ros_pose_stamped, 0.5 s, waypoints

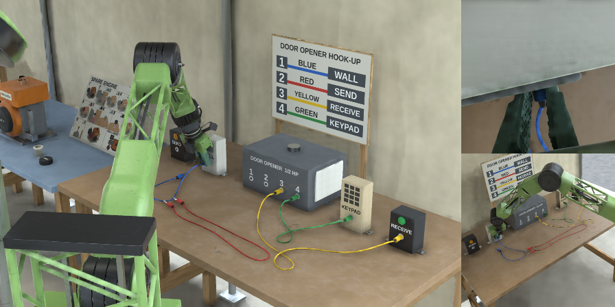R 1094 -31 838, 30 -23 -93, -61 -79 0, 17. Base. Camera -1322 -487 1880, 92 14 -38, 14 -99 -2
pose: {position: {x: 1.0940, y: -0.0308, z: 0.8384}, orientation: {x: 0.930, y: -0.316, z: 0.180, w: 0.062}}
gripper: {position: 0.0165}
base: {forward: 0.0000, left: 0.0000, turn_left: 0.000}

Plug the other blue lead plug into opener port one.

pose: {position: {x: 1.0864, y: -0.0234, z: 0.8484}, orientation: {x: 0.930, y: -0.315, z: 0.180, w: 0.061}}
gripper: {position: 0.0245}
base: {forward: 0.0001, left: 0.0001, turn_left: 0.000}
